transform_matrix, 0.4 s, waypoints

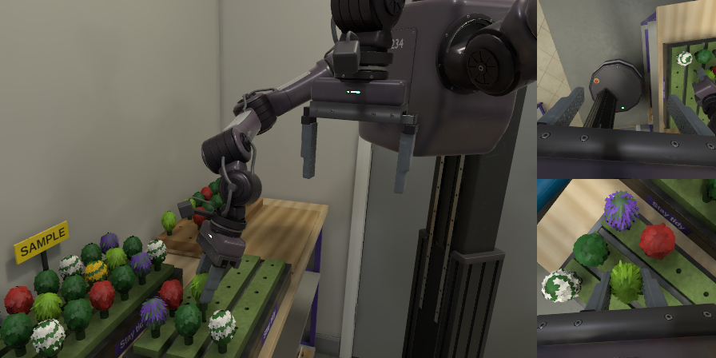R 509 45 141, 37 9 -92, 23 -97 0, 36. L 332 260 417, 0 0 -100, 72 -70 0, 110. Base. Camera 566 690 546, -26 -93 -28, -96 26 2
right matrix: 0.900 0.231 0.369 0.509 0.212 -0.973 0.090 0.045 0.380 -0.003 -0.925 0.141; gripper: 0.036
left matrix: 0.695 0.719 0.000 0.332 0.719 -0.695 -0.001 0.260 0.000 0.001 -1.000 0.417; gripper: 0.110
base: 0.000 0.000 0.000

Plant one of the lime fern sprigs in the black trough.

right matrix: 0.900 0.232 0.370 0.510 0.213 -0.973 0.093 0.045 0.381 -0.005 -0.924 0.118; gripper: 0.033
left matrix: 0.695 0.719 0.000 0.332 0.719 -0.695 0.001 0.260 0.001 -0.001 -1.000 0.417
